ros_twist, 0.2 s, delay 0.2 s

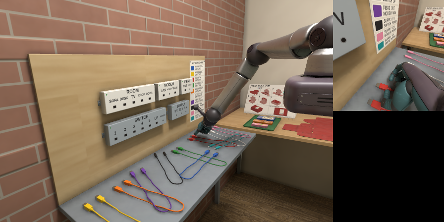R 645 -264 852, 58 11 -81, 18 -98 0, 14, tips 17 27 107, 17 67 108, 6 44 75, -10 40 66, -22 39 60. Base. Camera 79 723 1278, 61 -76 -24, -79 -62 -4

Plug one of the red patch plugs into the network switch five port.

twist: {linear: {x: 0.004, y: -0.002, z: -0.041}, angular: {x: 0.00, y: 0.00, z: 0.00}}
gripper: {position: 0.014}
thumb: {thumb_x: 0.000, thumb_y: 0.000, thumb_z: 0.000}
index: {index_x: 0.000, index_y: 0.000, index_z: 0.000}
middle: {middle_x: 0.000, middle_y: 0.000, middle_z: 0.000}
ring: {ring_x: 0.000, ring_y: 0.000, ring_z: 0.000}
little: {little_x: 0.000, little_y: 0.000, little_z: 0.000}
cmd_vel: {linear: {x: 0.000, y: 0.000}, angular: {z: 0.00}}
